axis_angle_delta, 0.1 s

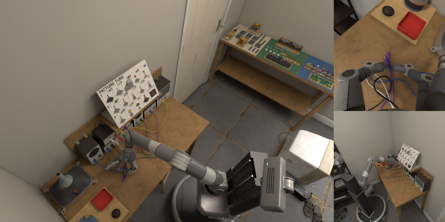R 697 -20 75, 11 60 -79, 99 -4 11, 20, tips 0 -23 158, 30 125 157, 0 20 160, -30 122 159. Camera 449 423 1460, 0 -59 -81, -99 -10 7

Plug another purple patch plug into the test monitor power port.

position: 0.2 0.5 -0.6; rotation: -0.12 -0.54 0.84 1.4; gripper: 2.0; thumb: 0.0 0.0 0.0; index: 0.0 0.0 0.0; middle: 0.0 0.0 0.1; ring: 0.0 0.3 -0.3
